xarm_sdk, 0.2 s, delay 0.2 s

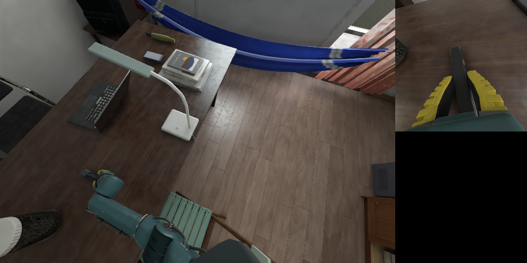R 504 407 780, 46 57 -68, 78 -63 0, 24. Base. Camera 250 -26 1489, 32 -17 -93, -47 -88 0
arm.set_servo_cartesian([503.6, 407.0, 779.6, -180.0, -46.9, 50.8])
arm.set_gripper_position(223)
base.move(0.0, 0.0, 0.0)

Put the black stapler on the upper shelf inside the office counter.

arm.set_servo_cartesian([494.9, 397.8, 843.4, -182.3, -46.6, 54.0])
arm.set_gripper_position(47)
base.move(-0.2, -0.2, 0.0)
